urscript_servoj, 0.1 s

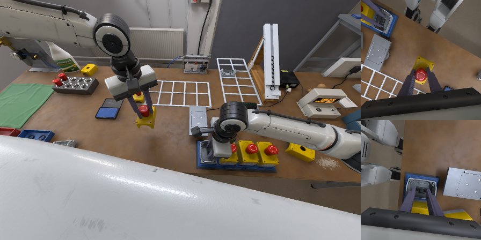R joints 64 29 -86 119 66 -93 -11, 326 -74 42, -1 0 -100, 99 17 -1, 35. L joints 118 49 -120 122 102 -74 -69, 378 208 172, -1 0 -100, -71 70 1, 35. Torso joints 370. Base. Head 13 57. Camera 138 15 546, 53 12 -84, 22 -98 0
servoj([1.1109, 0.5055, -1.4981, 2.0801, 1.1516, -1.6284, -0.1905]) # right
rq_move(185) # right
servoj([2.0647, 0.8594, -2.0922, 2.1226, 1.7874, -1.3001, -1.2010]) # left
rq_move(185) # left
set_torso([0.370])
set_base([0.000, 0.000, 0.0000])
set_head([0.2183, 1.0002])

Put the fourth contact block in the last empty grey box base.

servoj([1.1062, 0.5065, -1.5022, 2.0775, 1.1442, -1.6231, -0.1928]) # right
rq_move(204) # right
rq_move(205) # left
set_base([0.000, 0.000, -0.0005])
